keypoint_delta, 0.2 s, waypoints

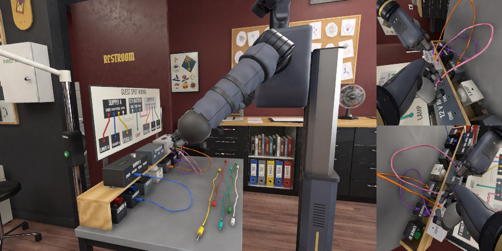R -13 283 1145, -50 69 52, -61 15 -78, 7, tips 17 31 107, 18 63 108, 6 43 74, -10 40 66, -22 39 59. L -92 279 995, -70 68 19, -26 0 -96, 1, tips 17 -35 107, 19 -57 108, 7 -45 65, -10 -42 57, -21 -41 52. Base. Camera 435, 0 16 99, 100 3 0

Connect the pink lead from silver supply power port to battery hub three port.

R519504516500501498501494508t500500500i500500500m500500500r500500500l500500500 L485504515501500505499500496t501496498i501504497m500500500r500500500l500501501 B500500500
